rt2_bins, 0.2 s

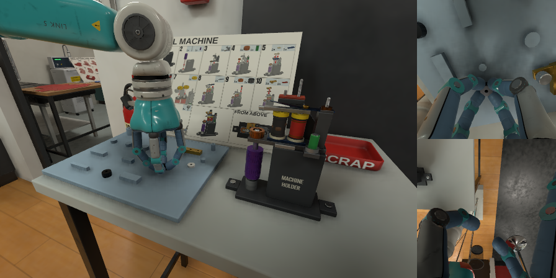R 403 -251 252, 0 0 -100, -69 -73 0, 27, tips 0 -20 111, 94 0 110, 0 20 111, -94 0 110. L 411 230 27, -1 -1 -100, 89 46 -1, 10, tips 0 11 122, 12 0 122, 0 -12 122, -12 0 122. Base. Head 22 24. Camera 162 35 216, 85 34 -41, 37 -93 0

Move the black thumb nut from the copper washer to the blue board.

0 128 128 128 128 128 128 201 128 128 128 128 128 128 128 128 128 128 128 128 128 128 127 128 128 128 255 128 129 129 130 128 129 128 126 129 126 128 129 128 128 128 128 128
